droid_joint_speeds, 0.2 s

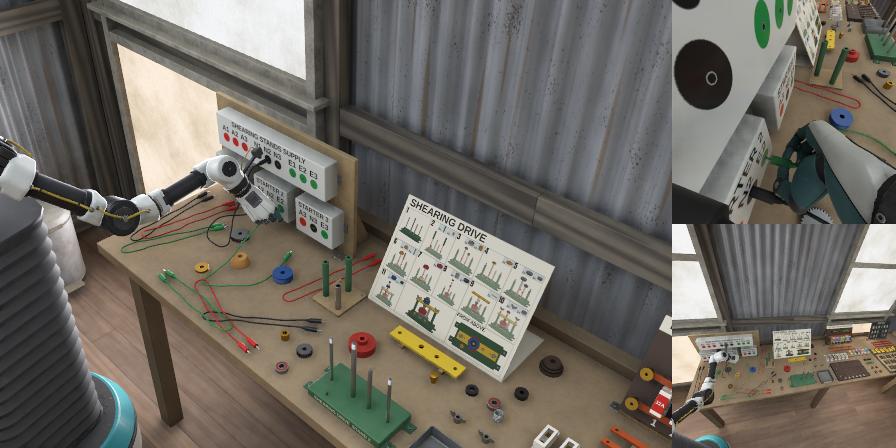R joints 37 23 58 -8 -72 109, 597 -530 76, 56 8 -82, -24 -94 -26, 1, tips 18 35 106, 18 58 107, 6 45 63, -10 43 56, -22 42 51. Torso joints 397. Base. Camera -724 -1572 1271, 68 43 -59, 53 -85 0

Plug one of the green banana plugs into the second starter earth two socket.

[0.07, -0.02, -0.12, -0.03, 0.06, -0.01, 1.00, 0.003, 0.045, -0.026, 0.005, -0.044, -0.028, 0.000, 0.000, 0.005, 0.003, 0.002, 0.006, 0.000, 0.000, 0.000, 0.000, 0.000, 0.000, 0.00]
